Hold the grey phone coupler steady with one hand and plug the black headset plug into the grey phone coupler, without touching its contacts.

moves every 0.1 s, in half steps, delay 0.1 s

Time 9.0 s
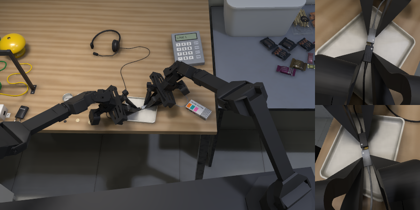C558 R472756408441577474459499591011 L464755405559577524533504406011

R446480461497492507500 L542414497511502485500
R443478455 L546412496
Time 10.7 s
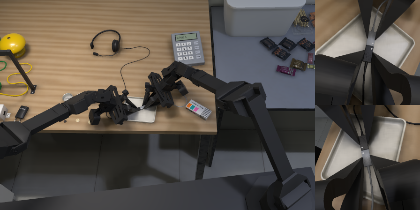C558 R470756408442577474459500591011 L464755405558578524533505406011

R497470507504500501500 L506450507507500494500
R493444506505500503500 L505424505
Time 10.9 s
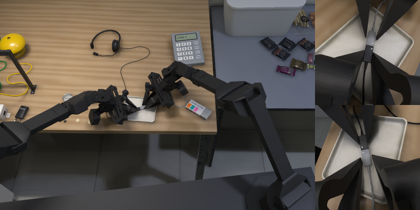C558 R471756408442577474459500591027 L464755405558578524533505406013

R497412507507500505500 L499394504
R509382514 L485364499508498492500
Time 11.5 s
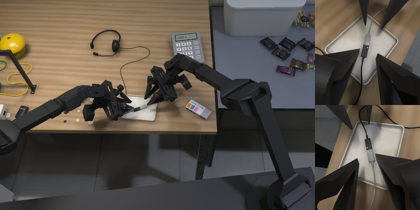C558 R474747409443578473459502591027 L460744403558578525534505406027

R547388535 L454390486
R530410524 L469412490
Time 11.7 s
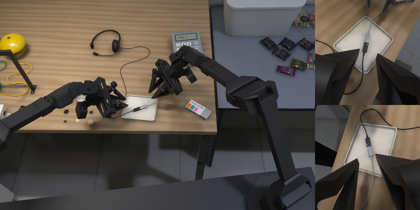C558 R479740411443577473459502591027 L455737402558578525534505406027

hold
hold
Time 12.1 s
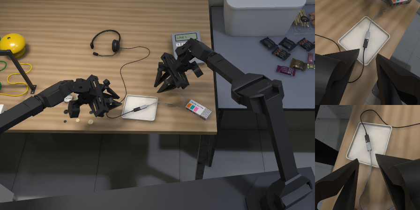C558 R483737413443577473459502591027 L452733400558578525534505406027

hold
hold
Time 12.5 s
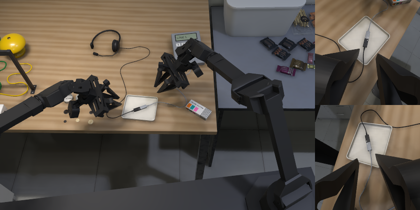C558 R483737413443577473459502591027 L452733400558578525534505406027

hold
hold
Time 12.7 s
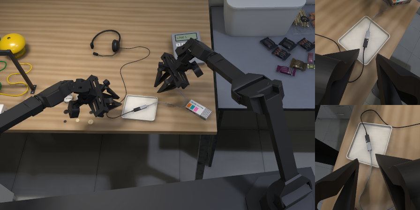C558 R483737413443577473459502591027 L452733400558578525534505406027

hold
hold
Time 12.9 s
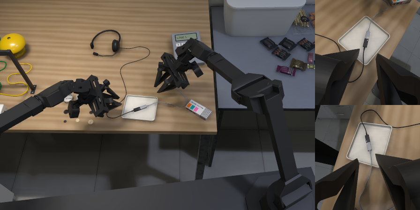C558 R483737413443577473459502591027 L452733400558578525534505406027

done
